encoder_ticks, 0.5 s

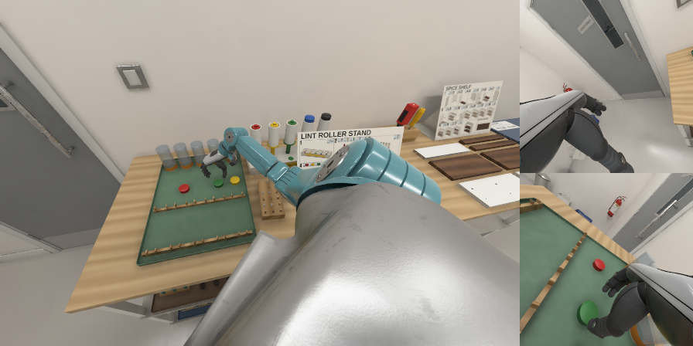R joints 25 30 7 75 50 -73 -41, 516 -411 68, 0 1 -100, 89 45 1, 54, tips 15 12 124, 21 81 126, 4 82 125. L joints 104 56 -50 98 78 -109 35, 458 334 529, 0 0 -100, -100 0 0, 96, tips 15 12 123, 21 -106 124, 4 -106 125. Torso joints 419. Base. Head -58 46. Camera 78 -68 617, 37 -59 -72, -85 -53 0
2331,2393,2127,2905,2616,1212,1582,54,15,12,124,21,81,126,4,82,125,3236,2684,1477,3160,2933,804,2445,96,15,12,123,21,-106,124,4,-106,125,419,0,0,2048,1387,2569

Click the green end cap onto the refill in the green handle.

2323,2374,2116,2832,2614,1280,1527,54,15,12,124,21,81,125,4,81,125,3236,2684,1477,3161,2934,804,2445,96,15,12,123,21,-106,124,4,-106,125,419,0,0,2048,1387,2569
